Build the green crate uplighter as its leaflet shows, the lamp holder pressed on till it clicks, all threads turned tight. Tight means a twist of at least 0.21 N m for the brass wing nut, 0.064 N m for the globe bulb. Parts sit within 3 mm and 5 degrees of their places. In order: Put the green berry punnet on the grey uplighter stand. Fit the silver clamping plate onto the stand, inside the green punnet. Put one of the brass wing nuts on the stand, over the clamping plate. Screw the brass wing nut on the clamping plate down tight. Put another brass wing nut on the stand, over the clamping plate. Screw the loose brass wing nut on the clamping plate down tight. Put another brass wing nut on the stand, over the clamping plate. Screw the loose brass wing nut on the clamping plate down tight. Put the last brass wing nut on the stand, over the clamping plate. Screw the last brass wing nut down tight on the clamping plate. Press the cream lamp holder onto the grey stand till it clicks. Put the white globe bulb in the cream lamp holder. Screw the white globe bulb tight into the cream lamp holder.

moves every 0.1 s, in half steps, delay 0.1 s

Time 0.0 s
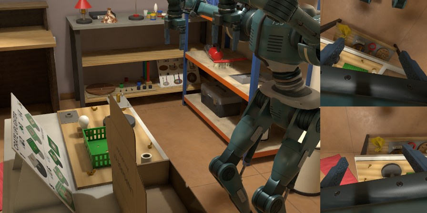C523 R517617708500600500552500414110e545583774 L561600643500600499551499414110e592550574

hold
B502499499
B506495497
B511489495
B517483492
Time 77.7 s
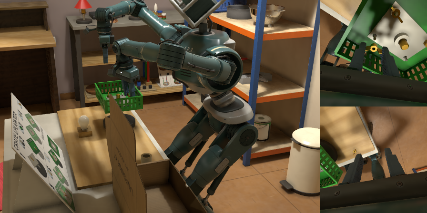C523 R437639720500600500485500599044e470586787 L468655648510599509433500574031e508592583

L497500499
L496504498
L495506496
L494506494
L494506494498498501500
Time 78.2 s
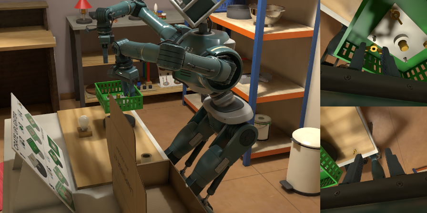C523 R437639720500600500485500599044e470586787 L467655648510599509433500574031e508593583

L495506496
L498508497
L499510498
L500512500
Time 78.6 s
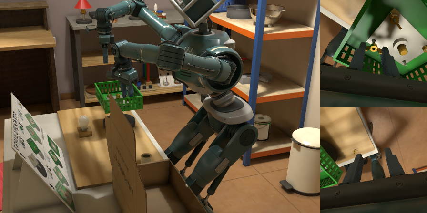C523 R437639720500600500485500599044e470586787 L466657647510599509432500573031e508593583

L500512500
L500512500
L500510500
L500510500
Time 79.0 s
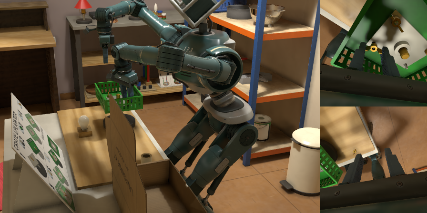C523 R437639720500600500485500599044e470586787 L466659647510599509432500574031e508594583

L500512500
L499514498
L499520498
L499522498
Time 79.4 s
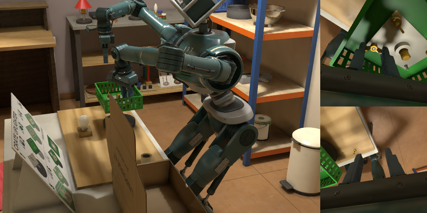C523 R437638720500600500485500599044e470586787 L467660647510599509432500574031e507595583

L499502498
hold
hold
hold
hold
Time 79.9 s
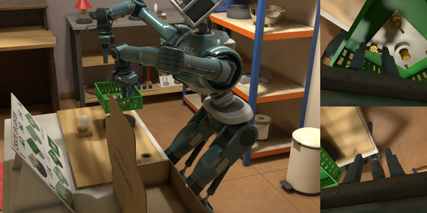C523 R437639720500600500485500599044e470586788 L467660647510599509432500574031e508595582

hold
L499500498500500500510
L499500498500500500509
hold
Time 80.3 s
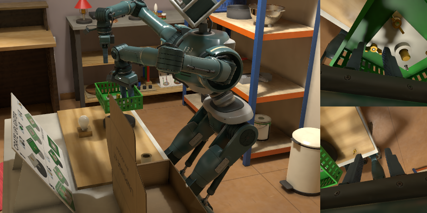C523 R437639720500600500485500599044e470586787 L466660646510599509432500574041e508595582

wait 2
L498502501498500504500
L498502501493500509500
L500502500488498512500
L500502500488498514500
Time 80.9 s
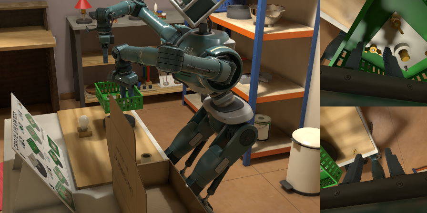C523 R437639720500600500485500599044e470586787 L466661647506600506432500573040e508593583

L500500500492498510500
L500500500496500505500
hold
hold
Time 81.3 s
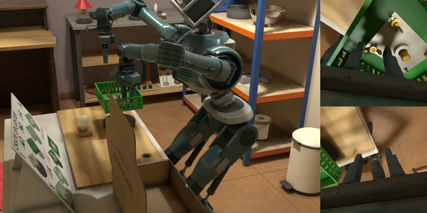C523 R437639720500600500485500599044e470586787 L466661646500600500431500573040e508592584

L500500500500500500484
hold
hold
hold
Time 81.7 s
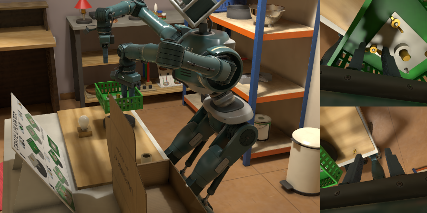C523 R437639720500600500485500599044e470586787 L466661646500600500432500573031e508591584

hold
hold
L500500500500546500500
L500500500500592500500
L500500500501610502500
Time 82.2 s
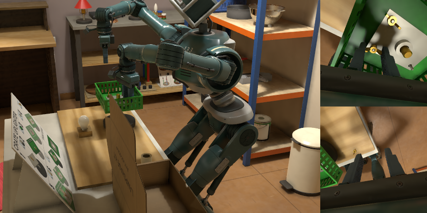C523 R437639720500600500485500599044e470586787 L466661646500600500450500587031e507592584

L500500500501610502500e497516495
L500500500501610502500
L500500500501612502500
L499500498501612502500
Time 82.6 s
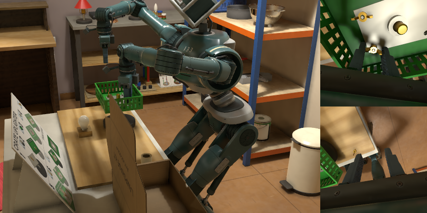C523 R437639720500600500485500599044e470586787 L466661647500600500529500596031e507596583

L499500498501608502500
L499500498501586502500e499508498
L499500498501558502510
L499500498498530501508
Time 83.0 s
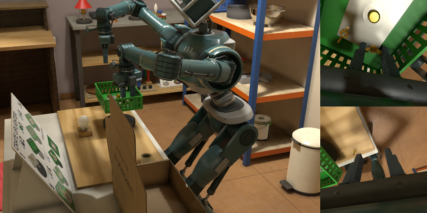C523 R437639720500600500485500599044e470586788 L466661647501600500584499555031e506600582

L500500500500510500500
hold
L500498500
L500482500
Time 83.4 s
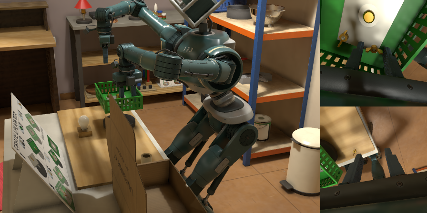C523 R437639720500600500485500599044e470586787 L466661647500600500588499547039e506600582

L500468500
L500474500
hold
hold
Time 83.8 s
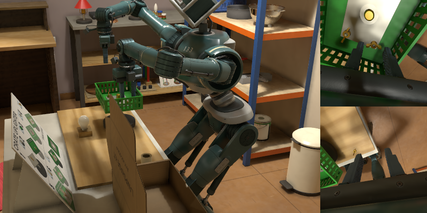C523 R437639720500600500485500599044e470586787 L466656647500600500588499547039e506598582

hold
L511500484500500500461
L519502470
L515510475
L506520490
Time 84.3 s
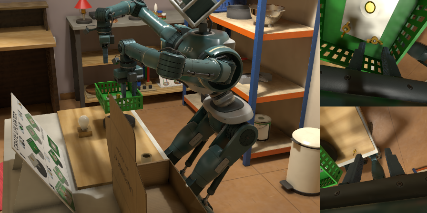C523 R437639720500600500485500599044e470586787 L468656643500600500588499547029e509599579

L500522500
L497518499
L483510494
L467502492
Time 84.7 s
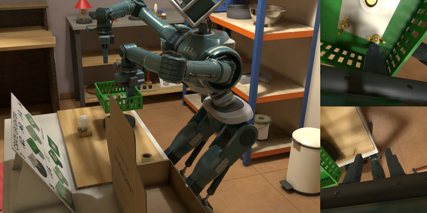C523 R437639720500600500485500599044e470586787 L469660642500600500588499547000e510601578

L466500506
L473500525
L478500537
L481500542
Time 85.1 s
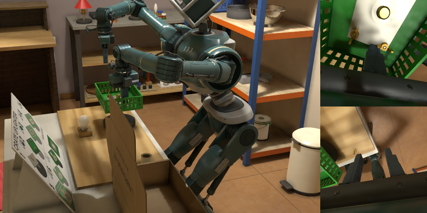C523 R437638720500600500485500599044e470586787 L463661643501600500588499547000e506602581

L504500537
L528500527
L541500522
L543500517e507490496
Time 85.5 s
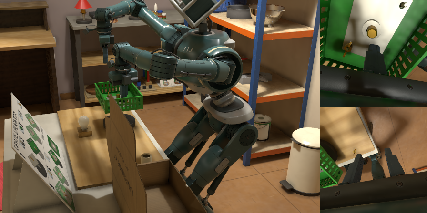C523 R437639720500600500485500599044e470586787 L464661651500600500588500547000e502601585

L535500496500500500500e515490486
L529500474
L523500461
L517500457
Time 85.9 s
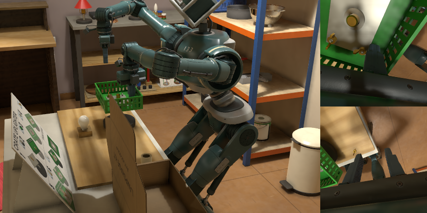C523 R437639720500600500485500599044e470586788 L470661650500600500588500547000e505600583

L495500464
L474500471
L461500477
L456500482
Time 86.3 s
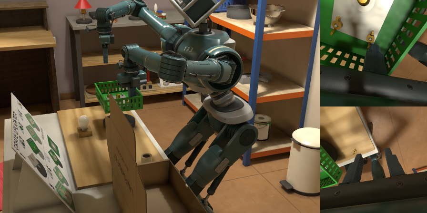C523 R437639720500600500485500599044e470586788 L470661643500600501588499547000e509601578

L463500504
L471500526
L477500539
L483500543
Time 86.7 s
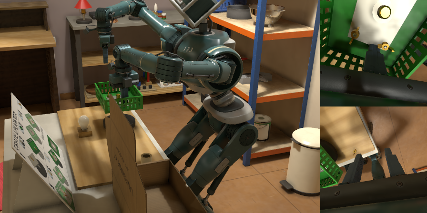C523 R437638720500600500485500599044e470586787 L463661643501600500588499547000e506602581

L505500536
L526500529
L539500523e502488503
L544500518
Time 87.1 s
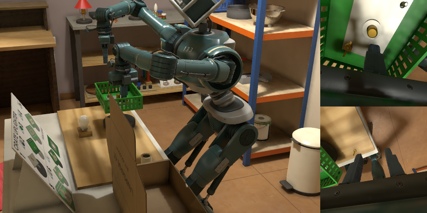C523 R437639720500600500485500599044e470586787 L463661650500600500588500547000e502601585

L537500496
L529500474
L523500461
L517500457
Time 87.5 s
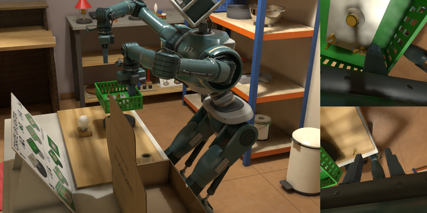C523 R437639720500600500485500599044e470586788 L470661650500600500588500547000e505600583

L495500464
L471500471
L459500478
L457500483
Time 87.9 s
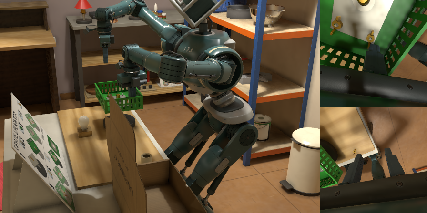C523 R437638720500600500485500599044e470586787 L470661643500600501588499547000e509601578

L465502504
L471502526
L477500539
L482500541
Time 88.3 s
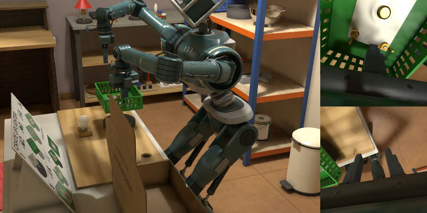C523 R437638720500600500485500599044e470586787 L463661643501600500588499547000e506602581

L505500536
L526500529e496488509
L539500523
L543500517
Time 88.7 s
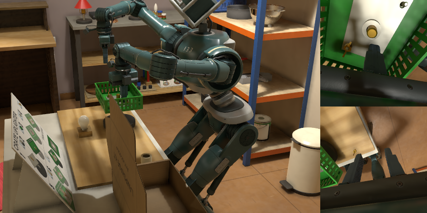C523 R437639720500600500485500599044e470586787 L464661651500600500588500547000e502600586

L537500496
L529500474
L521500462
L518500459
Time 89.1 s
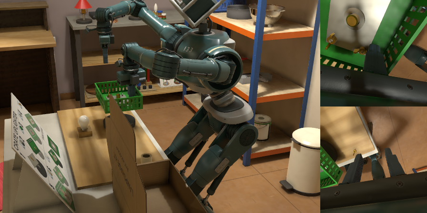C523 R437639720500600500485500599044e470586788 L471661649500600500588500547000e507600581

L495500464
L474500471
L461500477
L457500483
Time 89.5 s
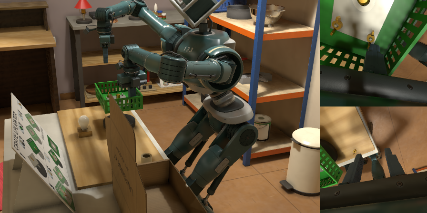C523 R437638720500600500485500599044e470586787 L470661643500600501588499547000e509601578

L463502504
L469502526
L477500539
L483500543
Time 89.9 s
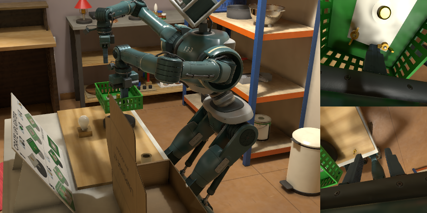C523 R437638720500600500485500599044e470586787 L462661643501600500588499547000e506602581

L505500536
L528500527e498488508
L541500522
L542500519
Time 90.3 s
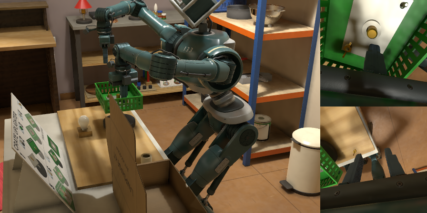C523 R437639720500600500485500599044e470586787 L463661650500600500588500547000e502601586

L531500505
L516496492
L505482492
L497468495
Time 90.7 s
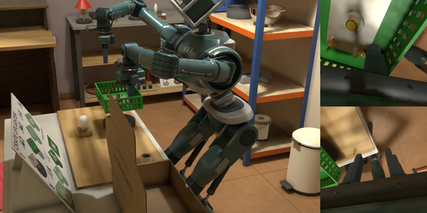C523 R437639720500600500485500599044e470586787 L469661652500600500588500547000e504600584

L486476480
L481492465500500500540
L485500472500500500540
L494502490500500500540
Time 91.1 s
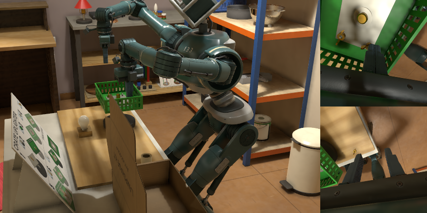C523 R437639720500600500485500599044e470586787 L467657648500600500588500547004e506599582

hold
L500500500
hold
hold
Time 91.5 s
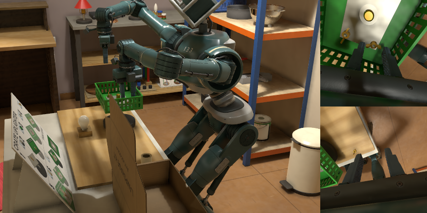C523 R437639720500600500485500599044e470586787 L466657647500600500588500547040e506599582

hold
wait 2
L500514500500486500500
L501524502500474500500
L503524501500468500500
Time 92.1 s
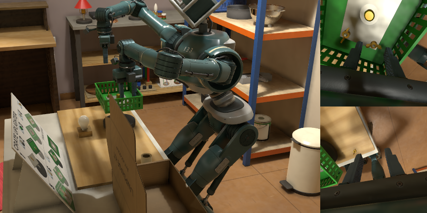C523 R437639720500600500485500599044e470586787 L466658647500600500586500551044e506600582

L500516500500470500500
L500508500500480500500
hold
L500500500
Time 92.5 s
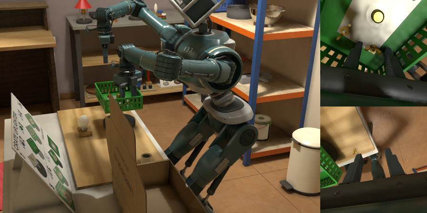C523 R437639720500600500485500599044e470586787 L467662647500600500574500567044e506601582

L500500500500500500476
hold
hold
hold
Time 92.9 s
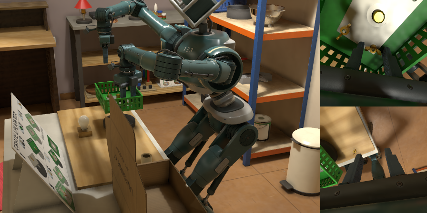C523 R437639720500600500485500599044e470586787 L466662647500600500574500568034e506601582

hold
hold
L500500500500508500500
L500500500500546500500
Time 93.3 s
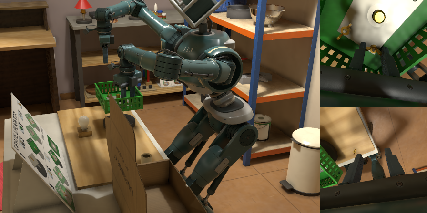C523 R437639720500600500485500599044e470586787 L466662647500600500575500566031e506601582

L500500500500586500500e497508499
L500500500500606500500
L500500500498610501500
L500500500499608503500
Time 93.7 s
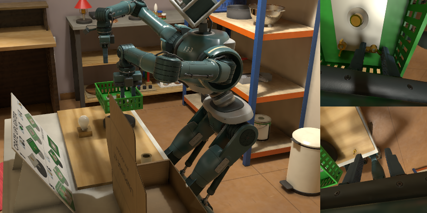C523 R437638720500600500485500599044e470586787 L466662647500600500599500511031e505602581

L500500500501606502500
L500500500501586502500e501506497
L500500500501562502500
L500500500501560502500
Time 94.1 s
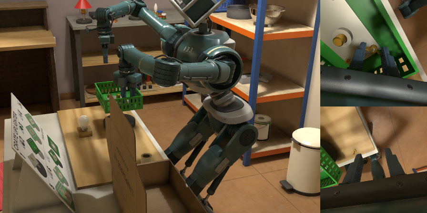C523 R437639720500600500485500599044e470586787 L466662647501600500581499442031e505605581

L500500500501566502500
L500500500501558502500
L500500500501546502500
L500500500501528502500
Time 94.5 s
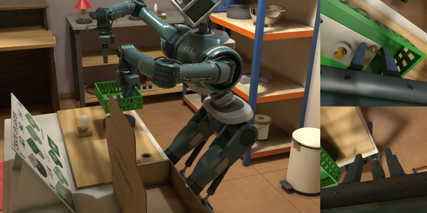C523 R437639720500600500485500599044e470586787 L466662647501600499555499416031e504607581

hold
hold
L500500500500502500513
hold
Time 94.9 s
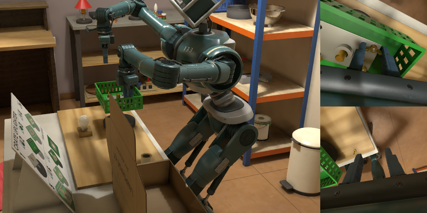C523 R437639720500600500485500599044e470586787 L466662647500600500548499412032e504607581

hold
hold
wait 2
R502500499500490500500 L500490500
R505500497501478497500 L502478499
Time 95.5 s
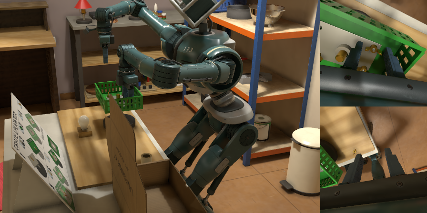C523 R437639720500600500485500599044e470586787 L466662647500600500547499412044e504607581

R509500492502458496500 L502456496
R514500489501438495500 L504438491
R518500487503422493500 L510424473500498500500e527460486
R518500487506412494500 L517424450500496500500
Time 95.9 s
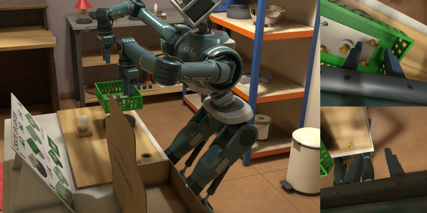C523 R439638719503600502450500586044e468587786 L467651645501600500547500412044e507601580

R520500486506406494500e489494481 L527440424501494502500
R520500486507406496500 L534466405500494500500
R519500484508408498500 L537486394500494500500
R517500485508408498500 L538494391499494498500
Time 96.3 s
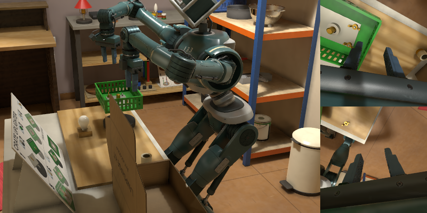C523 R443638716503600508409500542044e466586783 L472640631500600500551500414044e518599572

R515500486508408498500e490496483 L539498390497492499500e591520453
R515500486509408499500e494494485 L537500394498492501500e589518461
R514500485508406502500e494498490 L532500409500494500500
R514500485507406503500e496502493 L524502427499496498500
